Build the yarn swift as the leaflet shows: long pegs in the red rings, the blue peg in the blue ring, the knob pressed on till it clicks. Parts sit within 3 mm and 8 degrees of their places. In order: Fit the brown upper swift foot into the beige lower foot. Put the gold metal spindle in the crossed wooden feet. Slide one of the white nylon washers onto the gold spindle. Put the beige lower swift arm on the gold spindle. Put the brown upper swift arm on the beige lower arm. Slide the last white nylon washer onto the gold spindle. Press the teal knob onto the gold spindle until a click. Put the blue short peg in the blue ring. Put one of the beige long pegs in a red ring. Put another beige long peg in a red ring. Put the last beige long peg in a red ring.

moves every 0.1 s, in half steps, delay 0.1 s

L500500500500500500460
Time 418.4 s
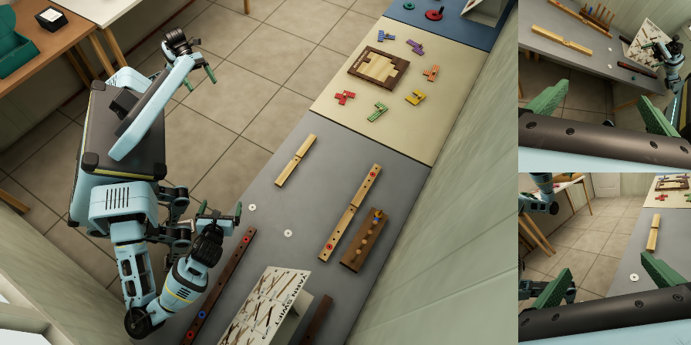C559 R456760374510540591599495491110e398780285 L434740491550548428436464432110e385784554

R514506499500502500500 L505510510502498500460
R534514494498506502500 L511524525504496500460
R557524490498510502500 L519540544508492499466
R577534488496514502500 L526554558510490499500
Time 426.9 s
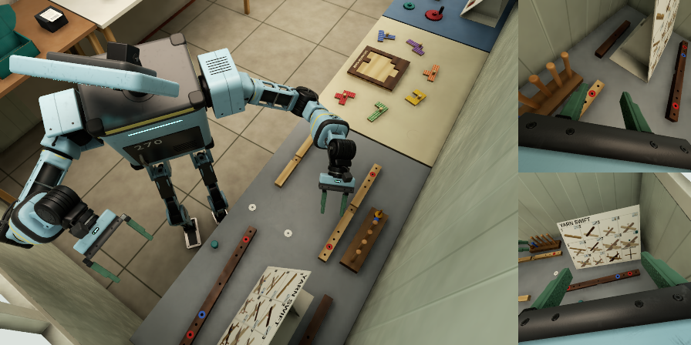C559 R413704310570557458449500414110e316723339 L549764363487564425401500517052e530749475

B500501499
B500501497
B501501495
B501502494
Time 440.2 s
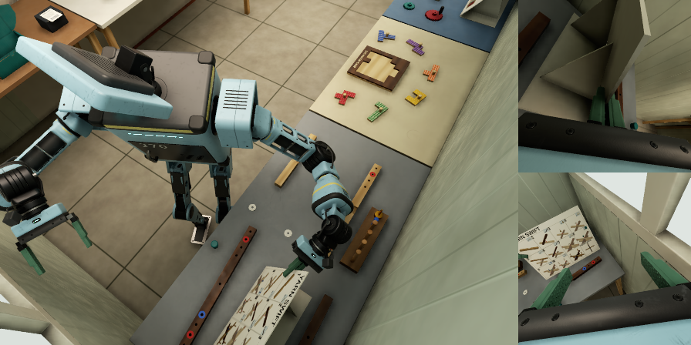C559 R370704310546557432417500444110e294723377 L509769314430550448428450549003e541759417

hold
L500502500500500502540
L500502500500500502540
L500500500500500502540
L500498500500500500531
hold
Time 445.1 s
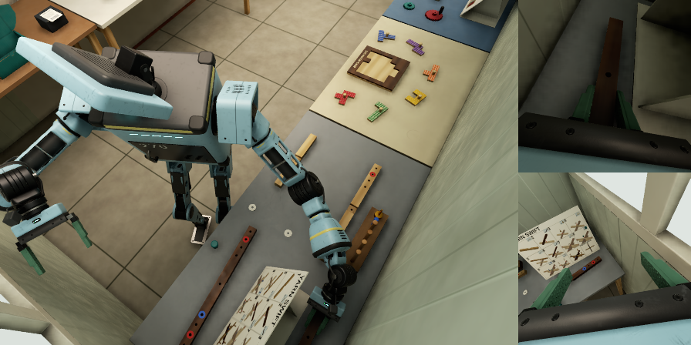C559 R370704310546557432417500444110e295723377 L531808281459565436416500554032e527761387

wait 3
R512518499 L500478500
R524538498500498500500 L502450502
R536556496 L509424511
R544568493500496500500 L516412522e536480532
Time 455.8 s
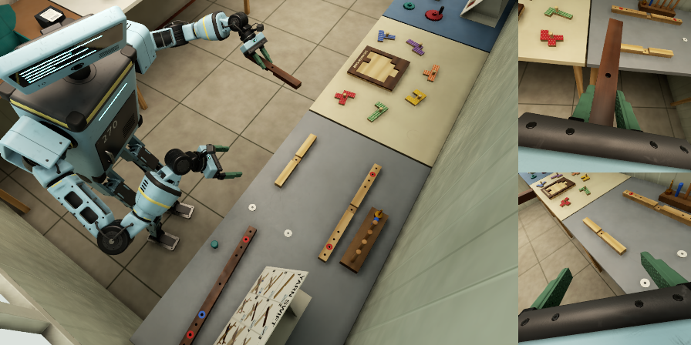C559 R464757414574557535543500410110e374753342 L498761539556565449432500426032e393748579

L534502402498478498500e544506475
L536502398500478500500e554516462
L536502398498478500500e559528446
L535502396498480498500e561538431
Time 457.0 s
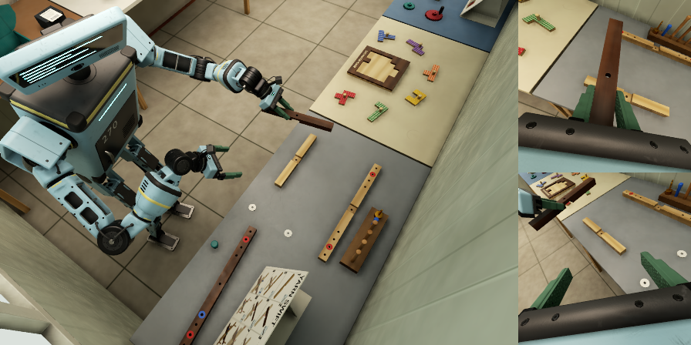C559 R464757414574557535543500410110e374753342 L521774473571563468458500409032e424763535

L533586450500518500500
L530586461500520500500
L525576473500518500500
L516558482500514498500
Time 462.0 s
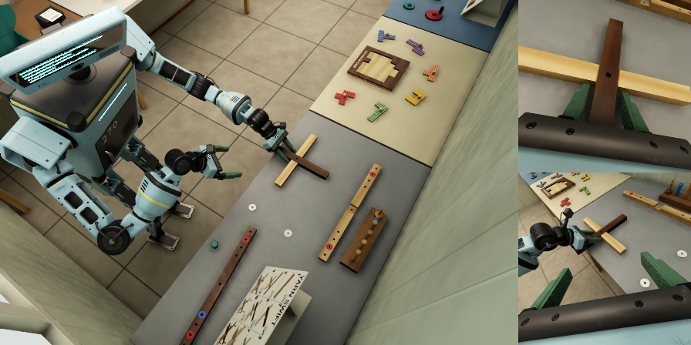C559 R464757414574557535543500410110e374753342 L520810453563564456444499417048e422769519

L494478503
L489456507500502500500
L482444516500508498500
L474444523500516498500
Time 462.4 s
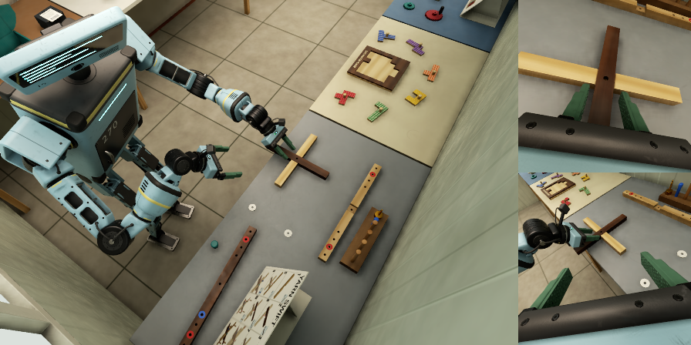C559 R464757414574557535543500410110e374753342 L519803453563563455443499418048e422769521

L471452527498526498500
L469464529496534496500
L467472530496536496500
L465472530496536496500
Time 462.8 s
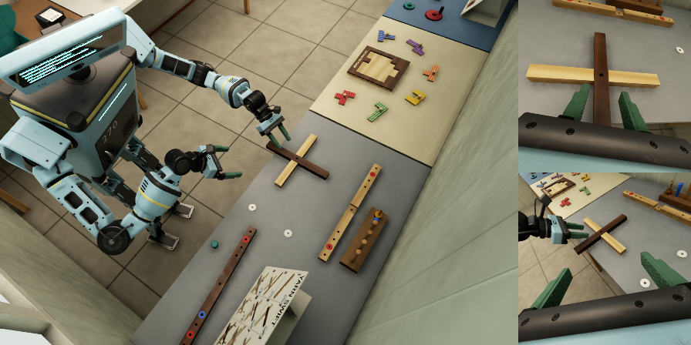C559 R464757414574557535543500410110e374753342 L512794459554561442427500431048e421766534

L467472530496534496500
L471474527498532496500
L476480523498526498500
L482484518498520498500
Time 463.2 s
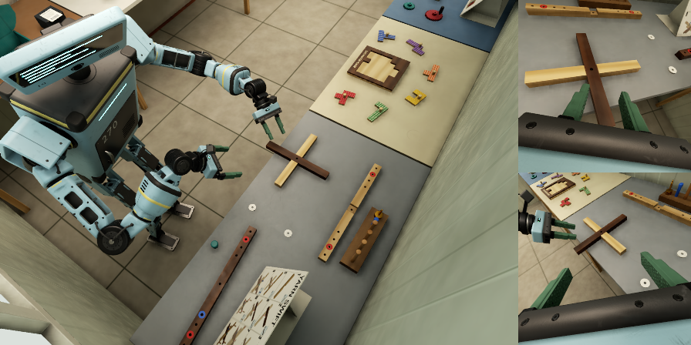C559 R464757414574557535543500410110e374753342 L506788465540558430413500451048e420760546

L489492509498512498500
hold
hold
hold
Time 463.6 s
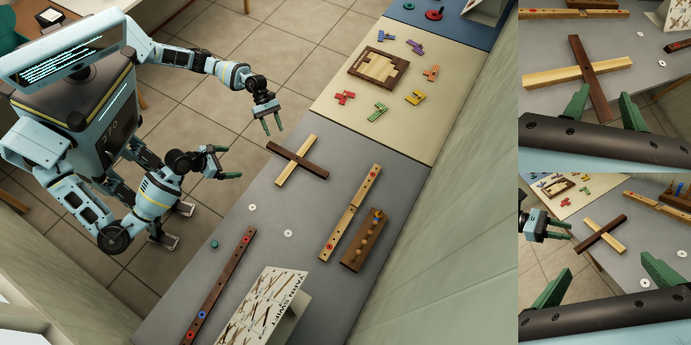C559 R464757414574557535543500410110e374753342 L504786467536557426410500457048e420759549

hold
B503502498
B508506494
B514511489
B519515484
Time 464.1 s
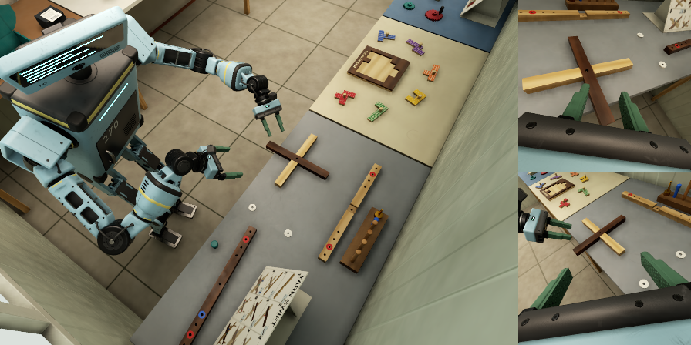C559 R467757413575557534541500409110e376753343 L507786465534557426409501458048e425759548

B524518480
B529522476
B534526473
B538528470
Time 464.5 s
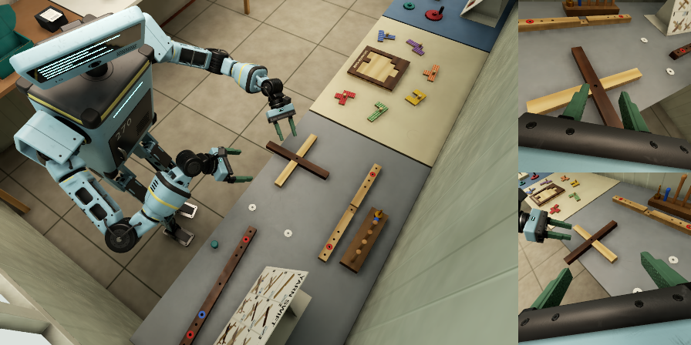C559 R476757409577557530536500407110e380753344 L520786459530557424407501464048e439759547

B542531466
B544532464
B547534462
B548535462
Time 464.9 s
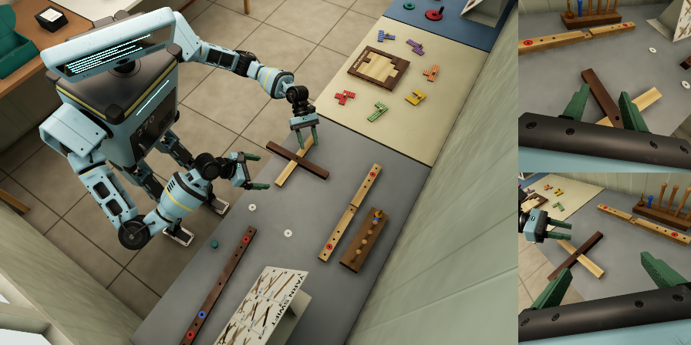C559 R493757401579557521526500403110e390753346 L542786446522557421404500474048e469759542

B550537460
B550537460
B549536461
B548535461
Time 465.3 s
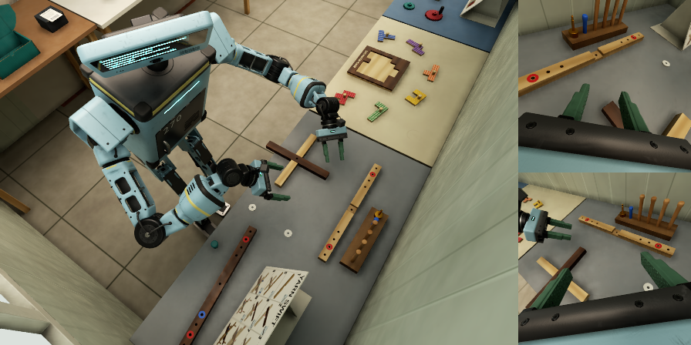C559 R512757390581557512514500401110e403753347 L565786429512557419401500485048e504759533

B547534462
B545532464
B541530467
B537528470
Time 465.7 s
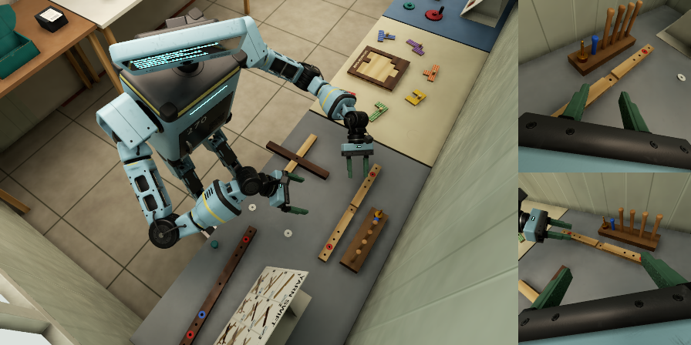C559 R527757377582557503503500400110e414753347 L585786410503557418400500496048e536759520

B533525473
B529522477
B524518481
B519514485
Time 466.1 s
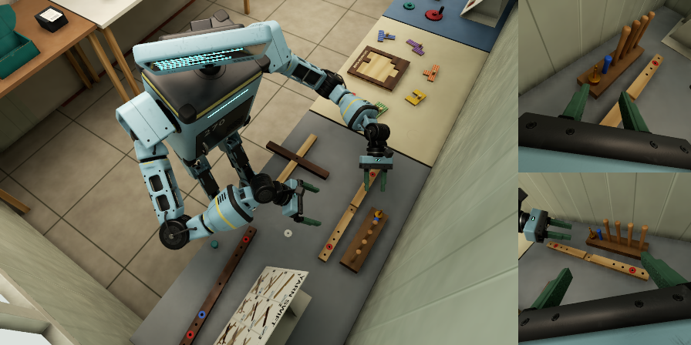C559 R537757367582557496496500400110e423753346 L597786396497557418400500504048e559759508

B513510489
B507506494
hold
hold
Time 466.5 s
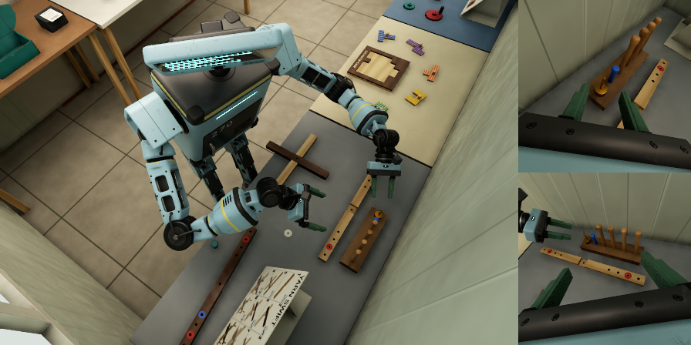C559 R541757363582557494493500400110e427753345 L601786390494557418400500507048e568759502

hold
hold
hold
hold
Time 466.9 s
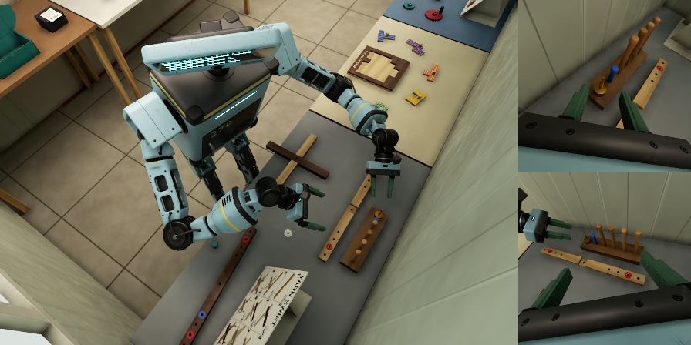C559 R540757364582557494493500400110e426753345 L601786390495557418400500507048e568759502

hold
L499512488500500500496
L499524474
L500536462
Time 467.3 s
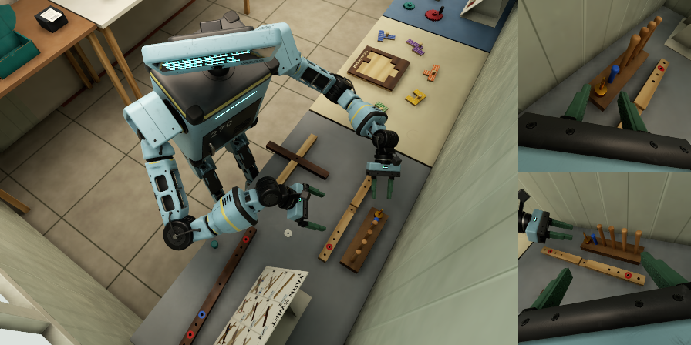C559 R540757364582557494493500400110e426753345 L601788389495557418400500507044e568759501

L501542456500502500500
L500548462
L499544472
L498536482
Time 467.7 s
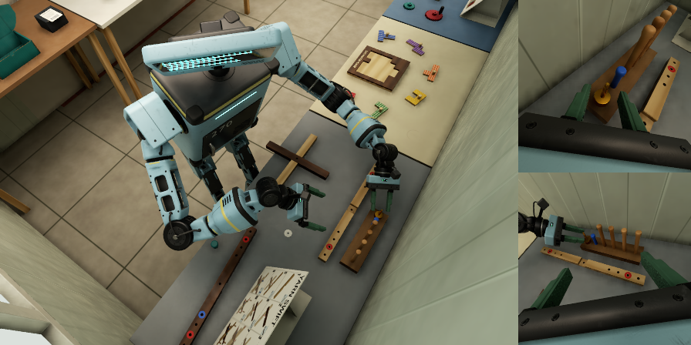C559 R540757363582557494493500400110e426753345 L601797380494557418400500508044e565762492

L499526490
L502514496
hold
hold
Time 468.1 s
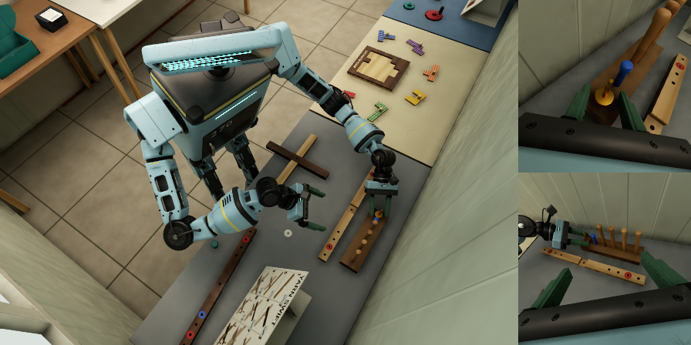C559 R540757364582557494493500400110e427753345 L601802379494557418400500508044e564764488

hold
L500502498
L500506496
L500508496
L500510496
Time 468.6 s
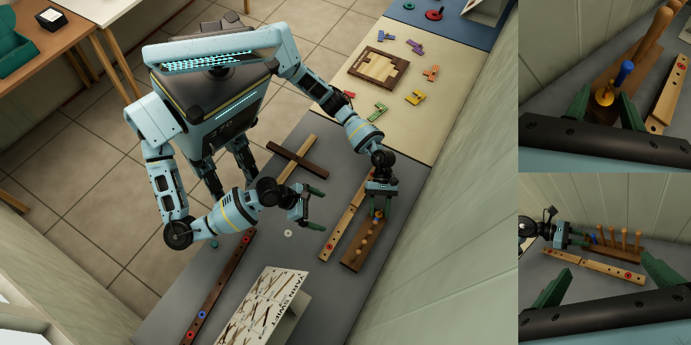C559 R540757364582557494493500400110e426753345 L601803378494557418400500508044e563764487

L498510496
L498512496
L500500502
hold
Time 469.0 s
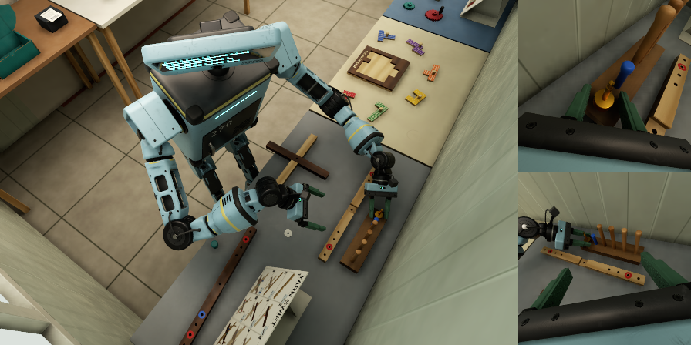C559 R540757364582557494493500400110e426753345 L600803377494557418400500508044e563764486

hold
hold
hold
hold
L500500502500500500460
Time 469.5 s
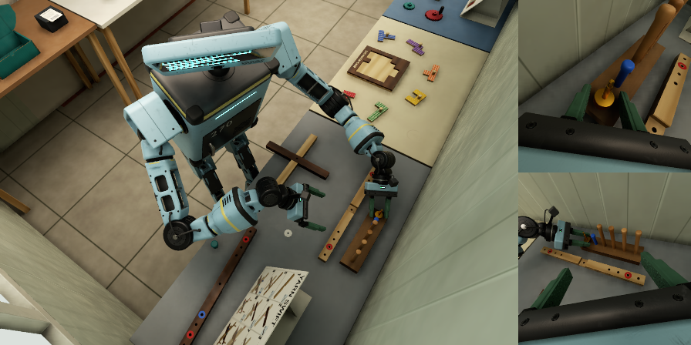C559 R540757363582557494493500400110e426753345 L601803378494557418400500508044e563764487

L500500502500500500460
L500500500500500500463
hold
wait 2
L500478500
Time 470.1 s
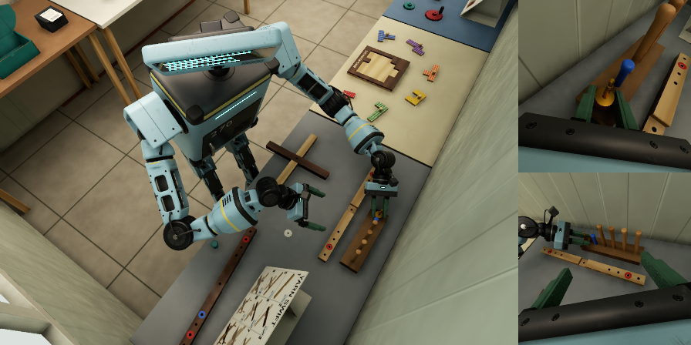C559 R540757364582557494493500400110e426753345 L601803378494557418400500508029e563764487

L499454506500498500500
L497440528500492500500
L492444555500484502500
L484460582500486502500
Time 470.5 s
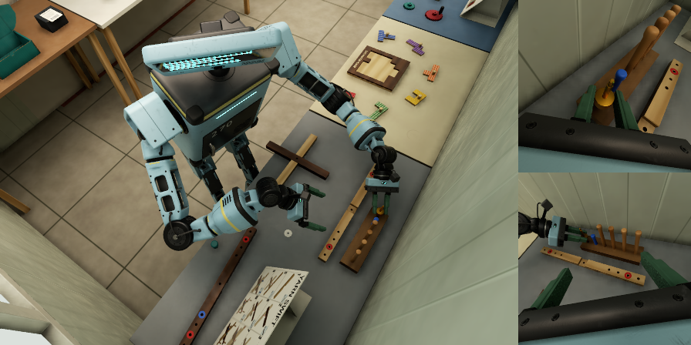C559 R540757363582557494493500400110e426753345 L600796380496558418400500505029e566762492

L478480599
L473496603498510500500
L467502604498522500500
L463508604500530500500
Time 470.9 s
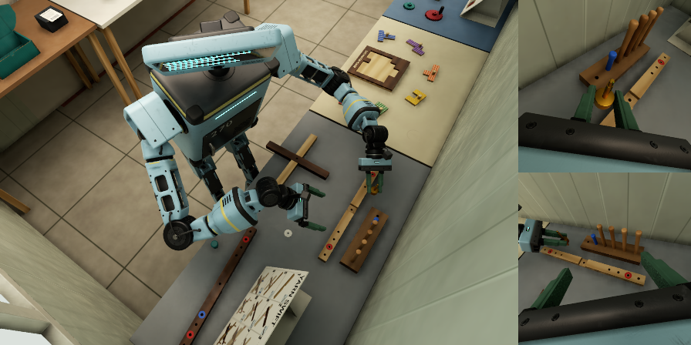C559 R540757364582557494493500400110e426753345 L596790400499558418400500501029e566758515

L460510603500536500500
L452508596500538500500e483474566
L441506589498538500500
L428506584498538500500
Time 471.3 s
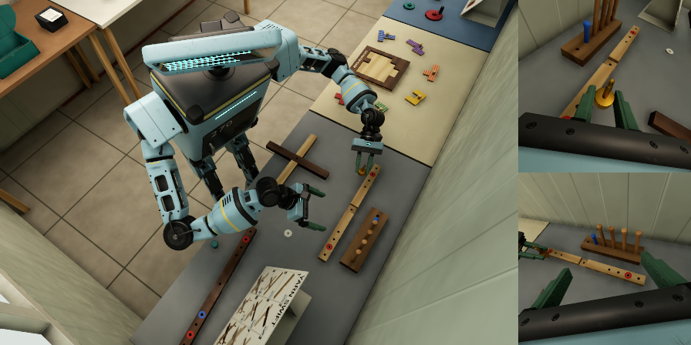C559 R540757364582557494493500400110e426753345 L587791421479558421403500525029e563751533

L422506581500540500500
L417504575500540500500
L415504569498538502500
L409502568498538502500
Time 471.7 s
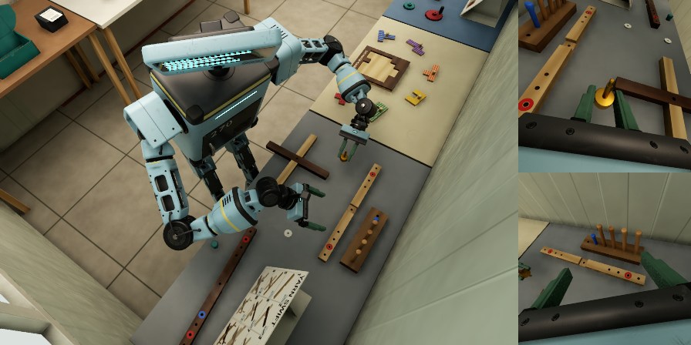C559 R540757364582557494493500400110e426753345 L570792438458558430414500552029e560744544

L404502566500538500500
L402502563500538500500
L402502559500538500500
L405500556500536500500
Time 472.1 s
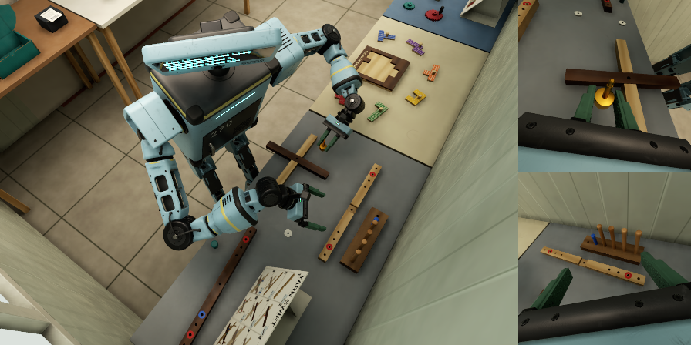C559 R540757364582557494493500400110e426753345 L549792452440558445432500573029e557737551

L411500554500534500500
L426500544498528500500
L445500534500520500500
L472500517500512500500
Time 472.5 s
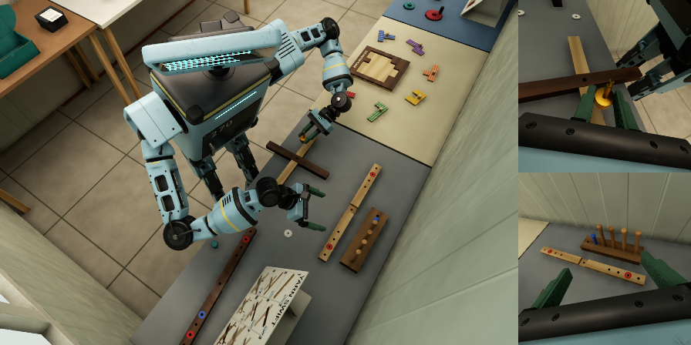C559 R540757363582557494493500400110e426753345 L530793463428558461452500588029e556732555

L490500505
hold
hold
L498502482
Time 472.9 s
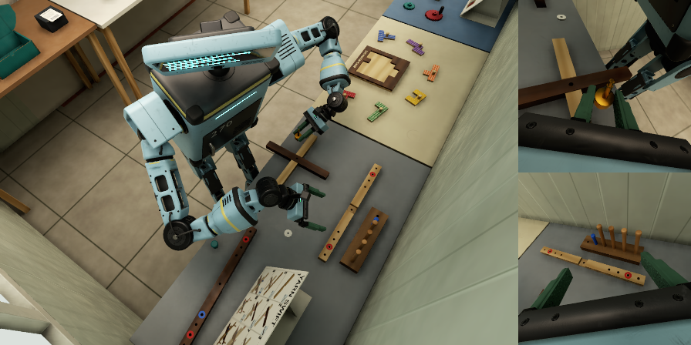C559 R540757363582557494493500400110e426753345 L526793465426558465457500590029e556731555

L496504462
L496506444500500502500
L495508436
L493508436
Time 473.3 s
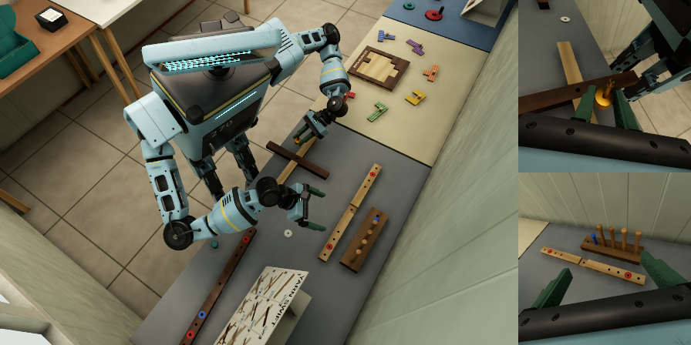C559 R540757364582557494493500400110e426753345 L526794459426557465457500590029e557739551

L494508444
L496512460
L498516478
L499512492
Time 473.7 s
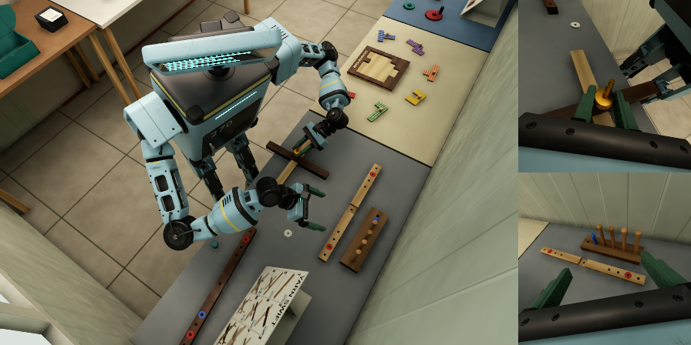C559 R540757363582557494493500400110e426753345 L524796447426557465457499590029e556752541

hold
hold
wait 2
L502500502
L502502504
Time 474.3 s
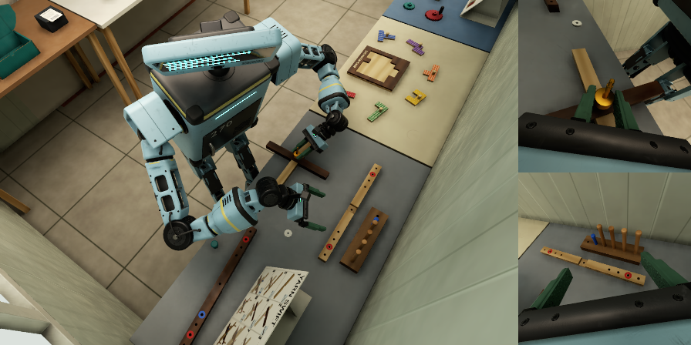C559 R540757363582557494493500400110e426753345 L524798446426557465457500590029e556754541

L502506502
L500508500
L500508500
L500508500
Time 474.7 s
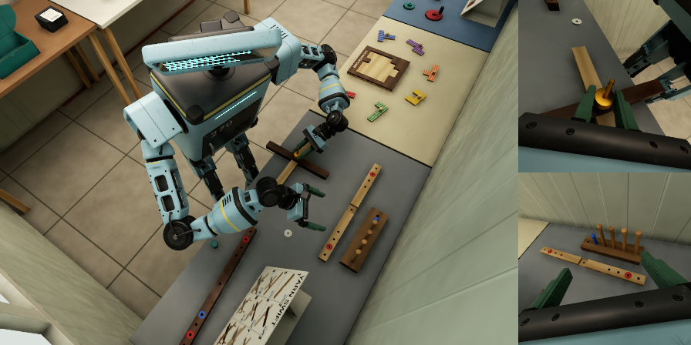C559 R540757364582557494493500400110e426753345 L525799446426557464457500590029e555754541

L500508500
L500508500
L500510500
L500510500
